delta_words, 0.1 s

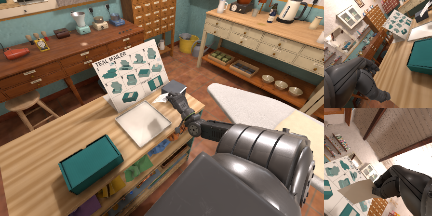R 35 517 533, -46 36 81, -30 -93 23, 0, tips 12 33 105, 20 42 106, 5 43 105, -8 35 51, -18 34 46. L -508 417 108, -2 99 14, 14 14 -98, 59, tips 13 -4 105, 18 -75 105, 3 -75 105, -11 -76 102, -23 -77 91. Base. Head -45 48. Camera 1519, 0 74 67, 100 0 0

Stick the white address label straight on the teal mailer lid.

R left 1 near 1 tipaway 0t499504499i501502500m500498499r500500500l500500500 L left 1 near 1 tipaway 0 close 1t500500500i500500500m500500500r500500500l500500500 B498542500
